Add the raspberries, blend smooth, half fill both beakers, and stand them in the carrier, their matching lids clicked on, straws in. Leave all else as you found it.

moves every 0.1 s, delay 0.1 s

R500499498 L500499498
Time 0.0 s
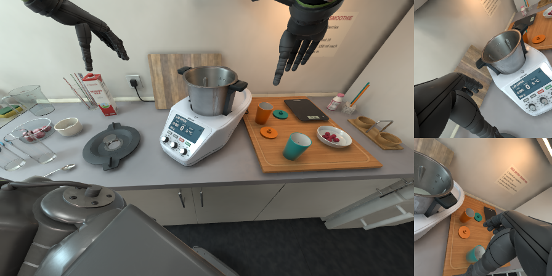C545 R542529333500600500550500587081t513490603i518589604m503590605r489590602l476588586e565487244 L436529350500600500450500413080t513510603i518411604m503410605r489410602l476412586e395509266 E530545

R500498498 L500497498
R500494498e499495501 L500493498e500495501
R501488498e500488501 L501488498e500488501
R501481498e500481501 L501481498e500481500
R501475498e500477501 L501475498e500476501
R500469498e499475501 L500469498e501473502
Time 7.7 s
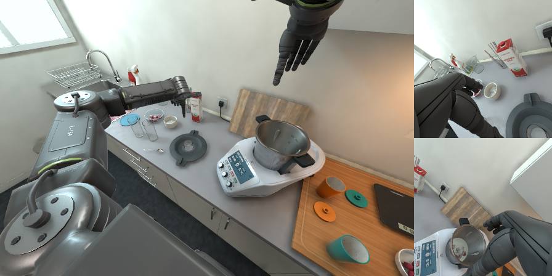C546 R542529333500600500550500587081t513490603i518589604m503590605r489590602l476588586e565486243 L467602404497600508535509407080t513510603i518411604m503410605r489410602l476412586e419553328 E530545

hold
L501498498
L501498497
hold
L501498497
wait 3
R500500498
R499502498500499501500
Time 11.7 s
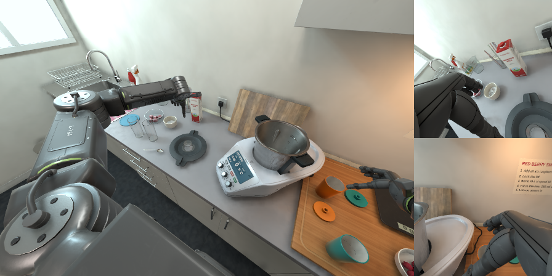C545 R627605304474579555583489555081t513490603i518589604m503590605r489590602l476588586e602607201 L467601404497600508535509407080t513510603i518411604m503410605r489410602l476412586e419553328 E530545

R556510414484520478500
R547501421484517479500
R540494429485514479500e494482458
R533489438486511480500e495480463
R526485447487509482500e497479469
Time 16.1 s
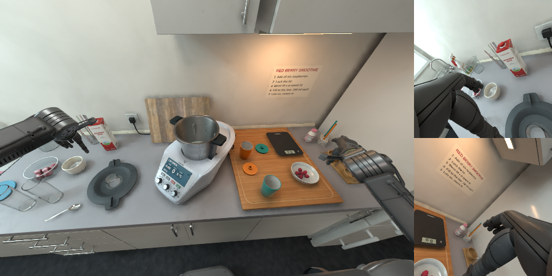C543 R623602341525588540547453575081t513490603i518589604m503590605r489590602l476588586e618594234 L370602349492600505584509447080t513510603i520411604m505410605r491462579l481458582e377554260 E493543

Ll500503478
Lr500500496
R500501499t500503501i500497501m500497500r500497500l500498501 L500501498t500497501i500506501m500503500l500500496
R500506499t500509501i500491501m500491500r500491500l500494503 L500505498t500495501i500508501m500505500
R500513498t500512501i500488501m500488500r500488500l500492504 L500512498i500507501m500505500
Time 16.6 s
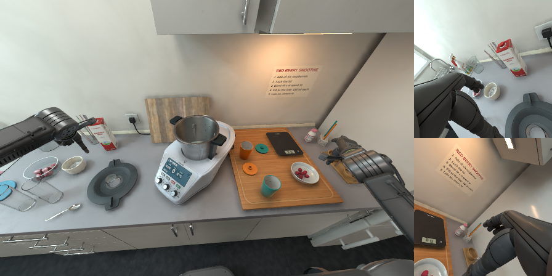C543 R623602341525588540547453575081t513491604i518587605m503588605r490588602l476586587e618594234 L370602349492600505584509447080t513509604i520415605m505412605r492466556l482468551e377554260 E493543

R501524497t500512500i500488500m500488500r500488500 L500524499t500495500i500504500m500505500
R501535497t500511500i500489500m500488500r500488500l501494503 L501535499t500495500m500505500
R501547497t500511500i500489500m500488500r500488500l501491502e487517491 L501545499t500494501i500502500m500503500
R501554497t500513500i500489500m500488500r500488500l500486502e484520491 L501552498t500482501i500508501m500509500r500500498l501499498
R501558496t500511500i500489500m500488500r500488500l500487500e481522492 L501556497500501499500t500499500i500499500m500501500r500500499l500499500
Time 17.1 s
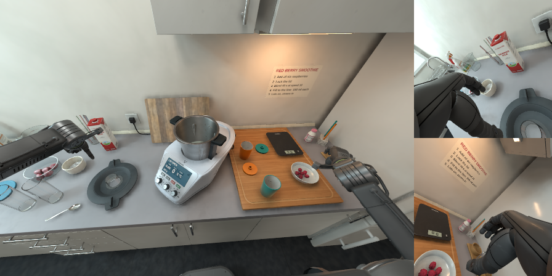C543 R623616341525588540547453575046t513510605i518568606m503568605r490568602l477573592e614598232 L371615349492600504584509447067t513500605i520421605m505419605r492466556l482468550e377558261 E493543

R500560496t500509500i500494500m500495500r500495500l500489500e478525494 L501558497t500504499i500498500
R500560496t500503500i500495500m500495500r500496500l500496500e476525496 L502558498m500497500r500500501l500500501
R500559497i500498500m500499500r500498500l500497500e475525499 L501557498
R500554497t501508498i500493499m500496499e477522501 L501552498
R500547498t500502500i500499500m500499500e479520503 L501545498
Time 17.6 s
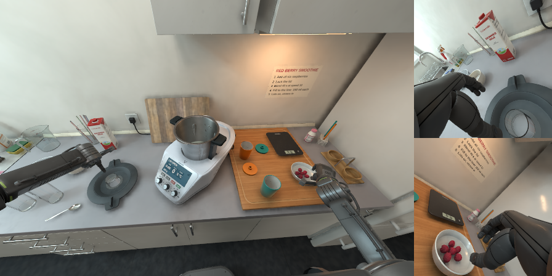C543 R623641340525588540547453575027t513519605i518558606m503559605r490559602l477561592e605608229 L371640349493600504584508446067t513501604i520421606m505420605r492466555l482467550e380566265 E493543

R500535498500501500500m500499500e484515503 L501534498
R500524498 L501523498
L501512499
hold
R500501499 L500500499
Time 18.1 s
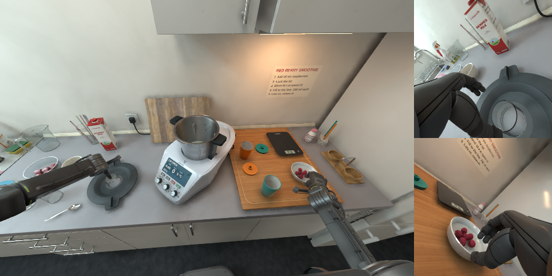C543 R623653340525588539547453575024t513521605i518557606m503558605r490558602l477560592e599614230 L371652348493600504584508446068t513501604i520421606m505420605r492466555l482467550e384573268 E493543

hold
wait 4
L499499499
hold
hold
hold
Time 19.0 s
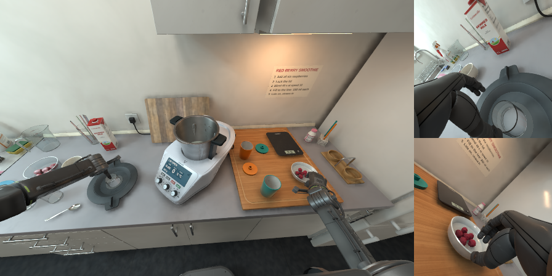C543 R623654340525588539547453575024t513521605i518557606m503558605r490558602l477560592e598614230 L371652349493600504584508446068t513501604i520421606m505420605r492466555l482467550e384573268 E493543

R504502499500496500500
R507506499500491500500
R512512499501485500500
R516516500501481500500
R516519501501481500500
R514520503500484500500t500503500i500496500m500497500r500497500l500497500
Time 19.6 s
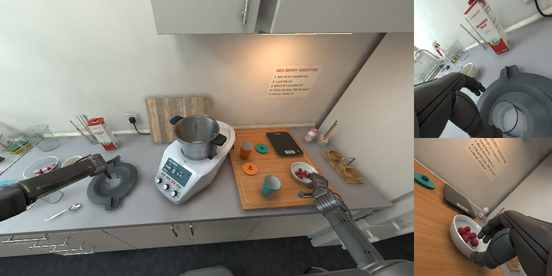C543 R626657340519588543536453580024t513521605i518557606m503558605r490558602l477560592e604610230 L371652349493600504584508446068t513501604i520421606m505420605r492466555l482467550e384573268 E493543

R510519505t500505500i500494500m500495500r500495500l500495500
R506515506t500505500i500494500m500495500r500495500l500495500
R502510504t500505500i500494500m500495500r500495500l500495500 L499500499
Rt500505500i500494500m500495500r500499500l500495500
Rt500505500i500493500m500495500r500501500l500495500
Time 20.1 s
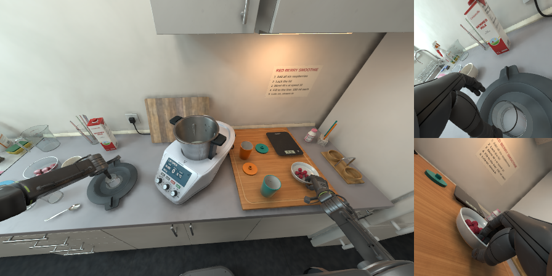C543 R630665342513588545524453585012t513526605i518551606m503552605r490553602l477554592e607608235 L371652348493600504584508446068t513501604i520421606m505420605r492466555l482467550e384573268 E493543

Rt500505500i500493500m500495500l500495500
Rt500505500m500495500l500494500
Rt500506500i500498499m500495500l501494500
Rt500509497i499493498m500499499r500498499l501491500
Rt502523489i499487495m500496497r500497499
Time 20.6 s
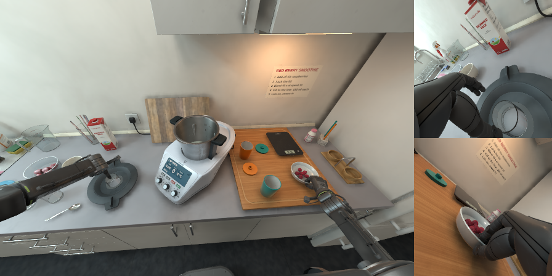C543 R630665343514588545524453585002t513530606i518545606m503545606r490554602l476548592e607608236 L371652349493600504584508446068t513501604i520421606m505420605r492466555l482467550e384573268 E493543

Rt505534480i498480491m501493495r500496499
Rt505536477i497479489m501492495r500496499l501497499
R500498500t504536478i496478488m500491495l502498499
R500492500t504535479m500492496l501498499
R499483500t504531482i497478489
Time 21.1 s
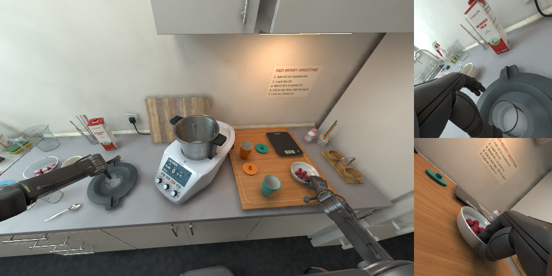C543 R630665343514588545525453585000t513534604i519544606m504545604r489551602l477541592e607608236 L371652349493600504584508446068t513501604i520421606m505420605r492466555l482467550e384573268 E493543

R497472500501499500500t503526487i497483492m501494497
R493462502501497500500
R485456506501495500500
R476455512500493500500t503529485i496481491m500493497
R467458517500491500500t504532482i496479490m500492496r501496499
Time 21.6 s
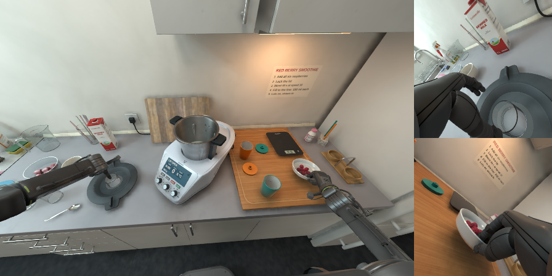C543 R628654344512588546523453585000t513533604i520544606m503545605r489551602l477540592e613600234 L371652348493600504584508446068t513501604i520421606m505420605r492466555l482467550e383573268 E493543

R460461520501489500500t504535479i496477488m501491495
R456463522501488500500e516473522
R455464523501487500500m501491496
R455464523501487501500m500492496r500496498
R455464523500487501500
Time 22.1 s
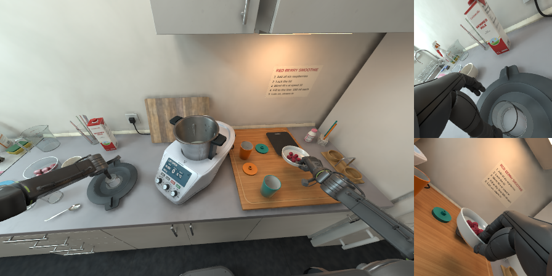C543 R612638352506588547509453588000t513533604i518544606m504545605r490551602l477540592e620589240 L371652348493600504584508446068t513501604i520421606m505420605r492466555l482467550e384573268 E493543

R455463524501487500500
R456463525501487500500
R456463525501487500500
R456463525501487500500
R456463525501487500500
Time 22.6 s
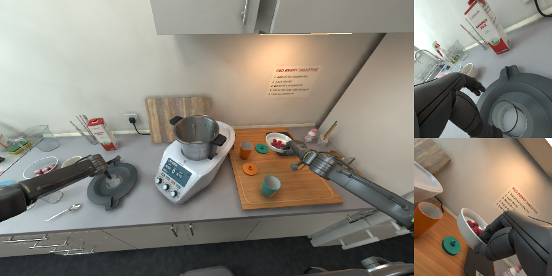C543 R592623363496588547493453588000t513533604i518544606m504544605r490550601l477540592e624579254 L371652348493600504584508446068t513501604i520421606m505420605r492466555l482467550e384573268 E493543

R455463525501487501500
R454462526501486501500
R454462527501486501500
R454462528501486500500
R453462528501487500500
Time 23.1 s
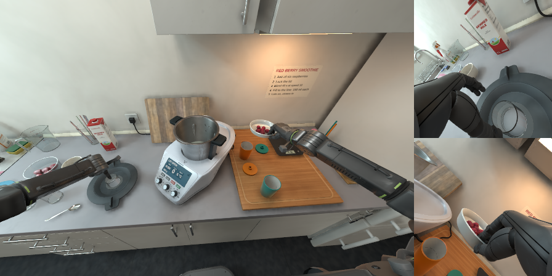C543 R574609374488588545477453585000t513533604i518544606m504544605r490550601l477540592e620577268 L371652348493600504584508446068t513501604i520421606m505420605r492466555l482467550e384573268 E493543

R453463527501487500500
R453463527501487501500
R454463526501487501500
R453465522501487501500
R453468514500488501500
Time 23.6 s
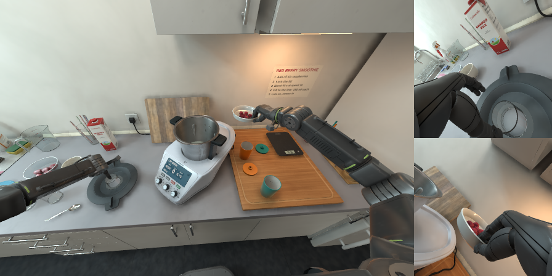C543 R554594387479588542461453579000t513533604i518544606m504544605r490550601l477540592e609579286 L371652348493600504584508446068t513501604i520421606m505420605r492466555l482467550e384573267 E493543

R452473503499489503500
R452478491498490504500
R451484480497490506500
R450487471496490506500
R450490467495490507500
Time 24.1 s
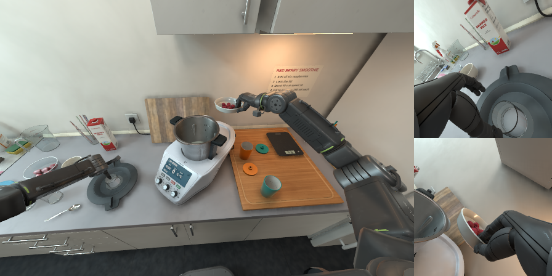C543 R533583388469588535450453573000t513533604i518544606m504544605r490550601l477540592e600578297 L371652348493600504584508446068t513501604i520421606m505420605r492466555l482467550e384573267 E493543

R450491466495491507500
R449492466495491507500
R449491466495491507500
R452492468495491507500
R457492471495492506500
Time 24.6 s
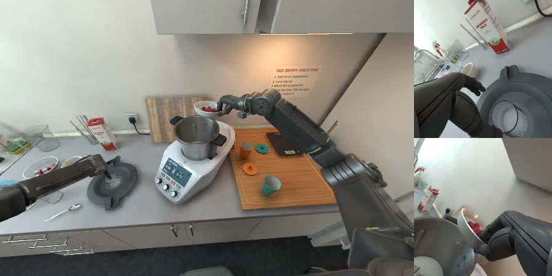C543 R511580374457587524445454570000t513533604i518544606m504544605r490550601l477540592e594580300 L371652348493600504584508446068t513501604i520421606m505420605r492466555l482467550e384573267 E493543

R465494476496493505500
R475495481497495504500
R484496487
hold
hold
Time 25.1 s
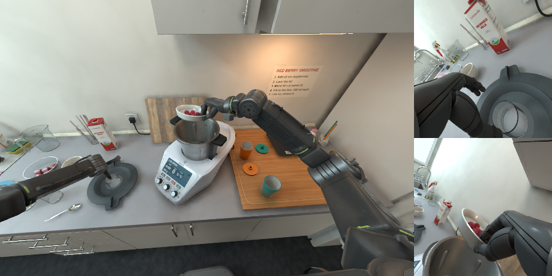C543 R496578364450585514442455567000t513533604i518544606m504544605r490550601l477540592e588582303 L371652348493600504584508446068t513501604i520421606m505420605r492466555l482467550e384573267 E493543

R501499498501499501500
hold
hold
hold
hold
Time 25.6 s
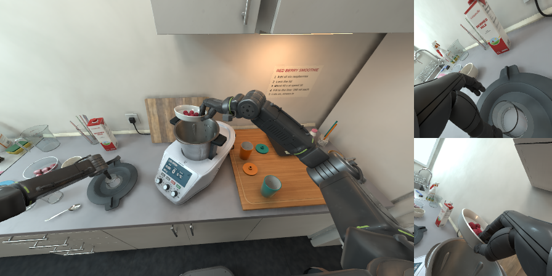C543 R495578364449585514441454566000t513533604i518544606m504544605r490550601l477540592e587583303 L371652348493600504584508446068t513501604i520421606m505420605r492466555l482467550e384573267 E493543

hold
R502498499
hold
hold
hold
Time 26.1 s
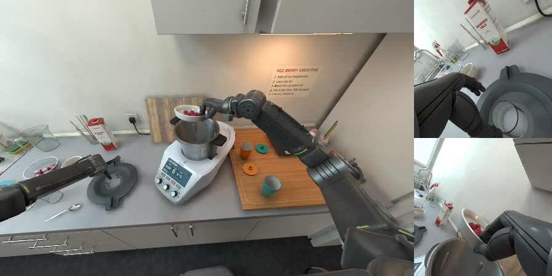C543 R495578364449585514441454566000t513533604i518544606m504544605r490550601l477540592e588583303 L371652348493600504584508446068t513501604i520421606m505420605r492466555l482467550e384573267 E493543

R502499499498500503500e501498501 L502508500
R502499499495500505500 L504519500501500501500
R503500500491500509500 L505531501
R503500501488500511500 L505537501t500496500i500501500m500503500
R503501501486500513500t505534480m500493497 L503533500t500494500i500503500m500505500e517518513
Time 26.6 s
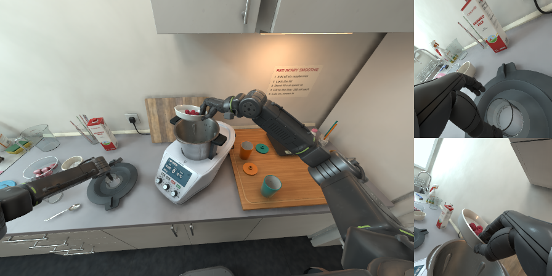C543 R496577364445583510443455569000t513533604i518544606m504544605r490550601l477540592e588582303 L372657349493600505584509446068t513501604i520421606m505420605r492466555l482467550e386576269 E493543

R503500501485500514500 L502524499t500494500m500505500
R503501500485500514500 L501512498t500494500i500503500m500505500
R503501500485501514500 L501505498t500499500i500503500m500505500
R502501500485500514500 Li500503500m500505500
R502502501485500514500 Li500503500m500499500
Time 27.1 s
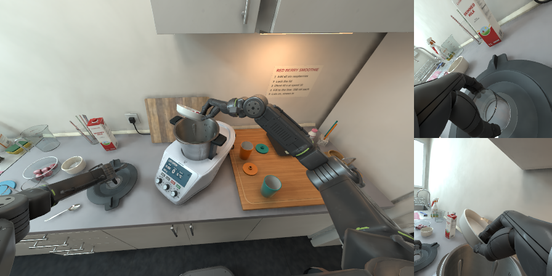C543 R496578365430571493452461578000t514533604i518545606m504544605r490549601l477540592e587586302 L372667349493600505584509446057t513496604i519425606m505426605r492466555l482467550e390581272 E493543

R502501501485500514500 Li500503500m500499500
R502502501485500513500 Lt500498500i500499500m500501500
R502502500485500513500 Lt501484500i500505500m500508499r500500499l500500499
R502503500485500514500 Lt502470496i499513499m500515497r500500497l500500498
R502502500485500514500 Lt503460491i499519498m499519496l501500498
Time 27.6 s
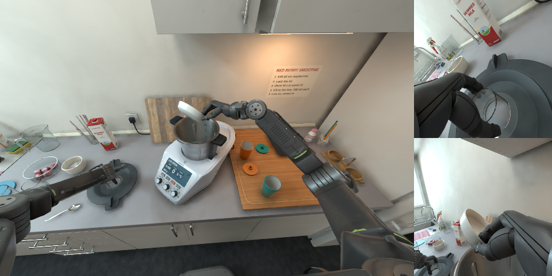C543 R496579365418553478458471586000t514534604i518545606m504544605r490548601l477539591e586590300 L372668349493600505584509446056t513495604i520426606m505427605r492466555l482467550e390581272 E493543

R501502500485500514500 Lm499519496l501500498
R501502500485500514500 Lt503461490i499520498m499520496r500500498l501500498
R501503500485500513500 Lm500520495r500500498
R501503500485501513500 Lr500500498l500500498
R501503499485500514500
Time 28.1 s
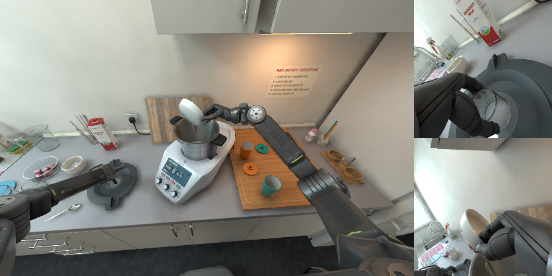C543 R496579365410530469463484591000t514534604i518545606m504544605r490548600l477539591e583596298 L372668349493600505584509446053t512493605i520428606m505428605r492466552l483467547e390581272 E493543

R501502499485500514500 Lr500500498l500500498
R501503499485500514500t503533480m500494497l501501501
R500502499485500514500
R500503499485500514500 Lr500499498l500499499
R500503498485500514500
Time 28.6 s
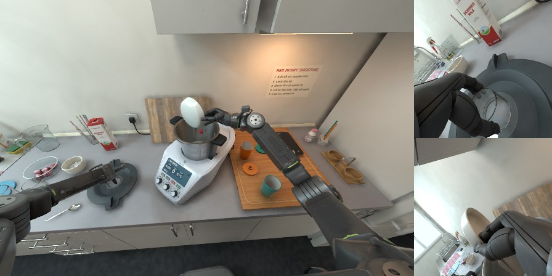C543 R496580366406504465465498594000t514534604i518545606m503544605r490548600l477539592e580601295 L372668349493600505584509446053t512493605i520428606m505428605r492466549l482467544e390581272 E493543

R500503498485500513500
R500502498487500511500
R500501498490500509500
Lt504461489i498519497r499499499l500499499
hold
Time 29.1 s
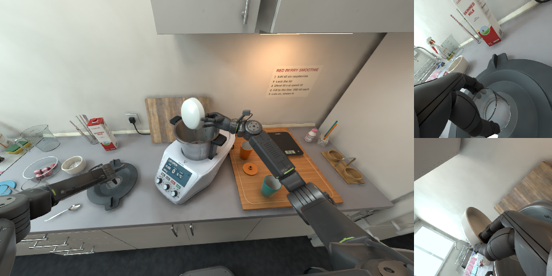C543 R496580365408480467464511593000t514534604i518545606m503544605r490548600l477538592e577606293 L372668349493600505584509446053t512493605i520428606m505428605r492466548l482466544e390581272 E493543

hold
Rt502533480r500499500l501501500
hold
hold
hold
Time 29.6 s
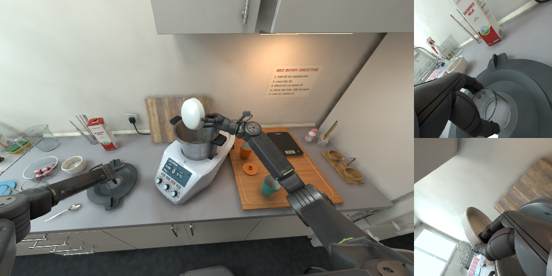C543 R496581365408478467464512593000t514534604i518545606m503544605r490548601l477538591e576606292 L372668349493600505584509446053t513493604i520428605m505428605r491465547l482465543e390581272 E493543

hold
hold
hold
hold
hold
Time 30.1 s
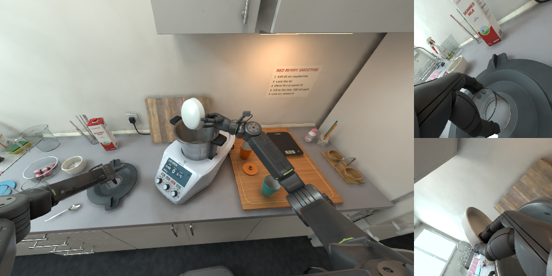C543 R496581365408478467464512593000t514534604i518545606m503544605r490548601l477538591e576606292 L372668349493600505584509446053t513493604i520428605m505428605r491465547l482465543e390581272 E493543

R502499499502500499500
R503498500504500498500
R505497501507500495500
R506496503510500492500
R508496504514500488500
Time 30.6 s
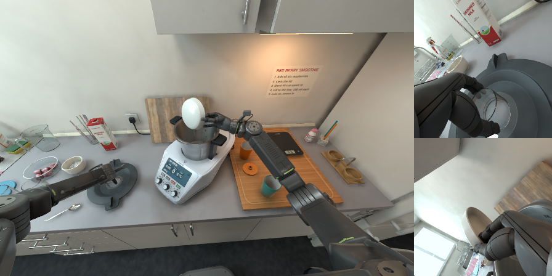C543 R497580366408481466464510593000t514534604i518545606m503544605r490548601l477538591e577606293 L372668349493600505584509446053t513493604i520428605m505428605r491465547l482465543e390581272 E493543

R509496505516500486500
R510495505517500485500t501533481l500501500
R510495504518500485500
R510495504518500485500e509482509
R510495504518500485500
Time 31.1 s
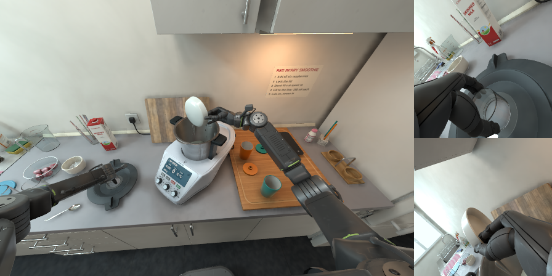C543 R500580368407508465465496594000t513534604i518545606m503544605r490548601l477538591e580600296 L372668349493600505584509446053t513493604i520428605m505428605r491465547l482465543e390581272 E493543

R510495504518500485500
R510495504518500485500
R509494504518500485500
R509495504518500485500
R509495503518500485500
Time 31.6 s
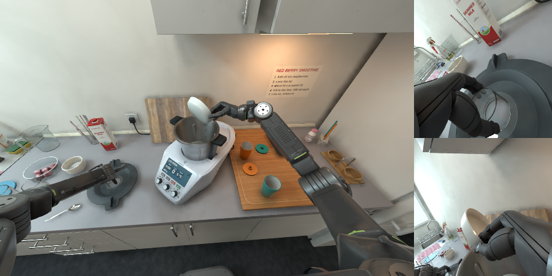C543 R504580371412537471462480590000t513534604i518545606m503544605r490548601l477538591e584593299 L372668349493600505584509446053t513493604i520428605m505428605r491465547l482465543e390581272 E493543

R509495503518500485500
R509495502518500485500
R509496503518500485500i497475487l499501501 L501498499
R509496503518500485500 L501494499
R511496504517501485500 L501487499
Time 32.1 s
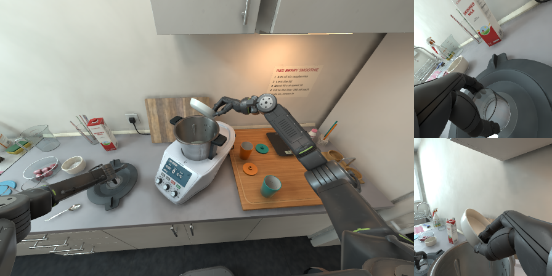C543 R508579373423562484456467583000t513534604i518545606m503544605r490548601l477539591e587588301 L372668349493600505584509446053t513493604i520428605m505428605r491465547l482465543e390581272 E493543

R517498507517503485500 L500475499
R523500510516505485500t501533480i497476488l501500500 L502464499500501500500
R530501514515507484500 L505455499500504500500
R536503517514509484500 L510451500500507500500
R540505520514510484500 L515450502500512500500
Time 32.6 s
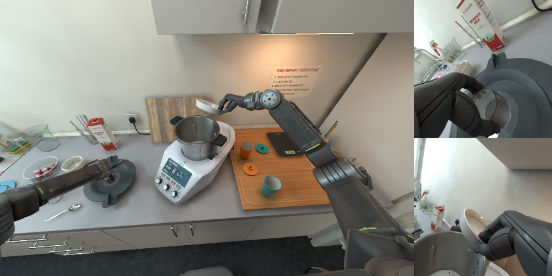C543 R516580378440580504451458576000t513533604i518545606m503544605r490549601l477540592e592583300 L373658349493600505583509445053t513493605i520428605m505428605r491465547l482465543e386576269 E493543

R541507522514510485500 L520452504500516500500e488477491
R542507522514511485500 L525456505500519500500e490479491
R542509521513511485500 L527458505500522500500e491480491
R543512515512512487500e515496490 L529459506500523500500e493482492
R543516506510512489500 L530459506500524500500e494482493
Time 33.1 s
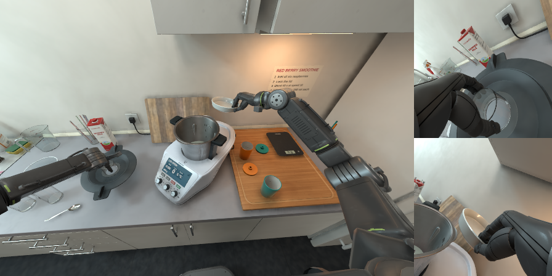C543 R533583388462588528452455575000t512534604i518545606m503544605r490550601l477540592e597580298 L381639351494600506568509427053t514493605i520428605m505428605r491465547l482465543e380566263 E493543

R544521494507512492500 L530459506500523500500
R544526484504512495500 L530459506500524500500
R545530477502512498500 L529459505500523500500
R545532472501512499500 L529459506500524500500
R545534470501512500500 L529458506500523500500
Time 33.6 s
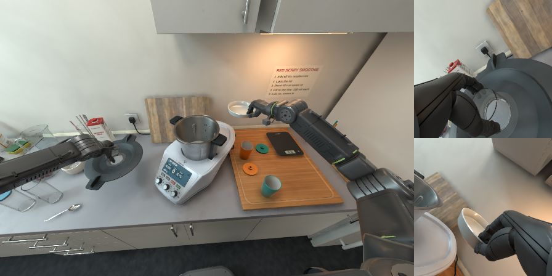C543 R552593387478588542460453579000t512534604i518544606m503545605r490550602l477540592e607581287 L393622354496600508539509408053t514493605i520428605m505428605r491465547l482465543e378559260 E493543

R545534469500513500500t503533481r500496498 L529458506500523499500
R545534469500513500500 L529459506500523499500
R545533470500513500500 L529460506500524500500
R544533470500512500500 L530461506500524500500e505486510
R544534470500512500500 L531462507500524500500e507485513
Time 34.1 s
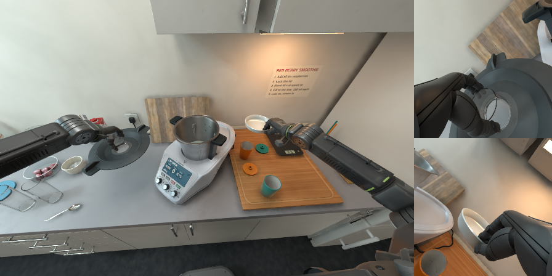C543 R572608376487588545476453585000t512533604i518544606m503545605r489550601l477540592e619580269 L405605357499600508506508401053t514493605i520428605m505428605r491465547l482465543e378554261 E493543

R544534470500512500500 L534466508500523500500
R545534471500513499500 L537471509500523500500
R545534471500513499500 L542478510500523500500
R545534472500513499500 L545483511501524499500
R545535472500513500500 L548488511500524499500
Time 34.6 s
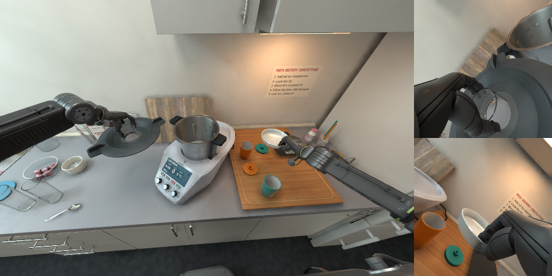C543 R590622364495588547491453588000t512533604i518544606m503545605r489550601l477540592e623580255 L420592362502600508472508404053t514493605i520428605m505428605r491465547l482465543e381549268 E493543

R545534472500513500500 L549490511500523500500t502462490i498520498r500499500e522499530
R546535471500514500500 L550490511500523500500e526498533
R546535471500514499500 L551491511500523500500e528500532
R546535472500514499500 L551492512501523499500e532501534
R545535473500513499500 L552493513501523499500
